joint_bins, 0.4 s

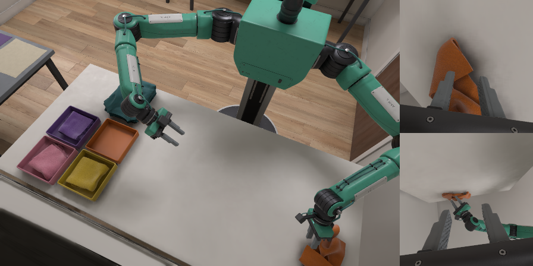R joints 94 62 -100 99 -37 57 -73, 584 -217 236, -2 82 -58, -100 -2 0, 44. L joints 77 57 -94 94 52 -63 -18, 692 403 59, 46 19 -87, -80 -33 -50, 34. Torso joints 610. Base. Camera 973 9 1049, -47 -17 -86, -40 92 4

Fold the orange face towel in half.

128 128 128 128 128 128 128 102 121 133 119 145 76 136 167 79 128 128 128 128
